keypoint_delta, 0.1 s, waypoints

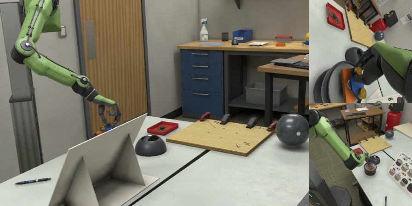R -229 562 1830, 14 95 -28, 96 -7 26, 21, tips 16 27 124, 24 64 125, 7 63 126, -10 40 66. Base. Camera 1446, -1 25 97, 100 5 0

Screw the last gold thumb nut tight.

R508497489500506529468509509t501513497i499496498m499494497r500500497 B500500500
